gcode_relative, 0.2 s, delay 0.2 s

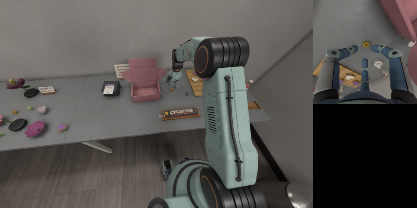R 596 19 95, 5 0 -100, 96 27 5, 38, tips 0 -27 147, 24 14 147, -23 14 147. Base. Head -6 57. Camera 41 203 700, 54 -5 -84, -10 -100 0

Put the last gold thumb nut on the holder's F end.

G91 G1 X0.9 Y-0.7 Z-2.8 A0.0 B0.0 C0.4 S38.4
